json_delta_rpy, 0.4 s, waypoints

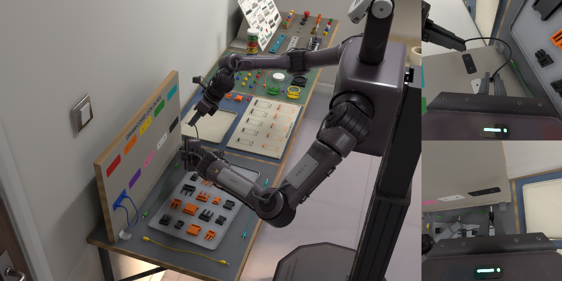R 646 -38 151, 51 23 -83, 1 -97 -26, 10. L 631 88 113, 61 -65 -46, -16 46 -87, 10. Base. Camera 54 1362 1276, 27 -73 -63, -94 -35 0

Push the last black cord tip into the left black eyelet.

{"right": {"position": {"x": 30.8, "y": -3.7, "z": -6.1}, "rotation": {"roll": 0.1, "pitch": 0.9, "yaw": -1.0}, "grip": 0.00}, "left": {"position": {"x": 16.2, "y": -11.6, "z": 10.2}, "rotation": {"roll": 8.9, "pitch": -13.2, "yaw": -6.8}, "grip": 0.00}, "base": {"forward": 0.2, "left": -0.3, "turn_left": 0.0}}
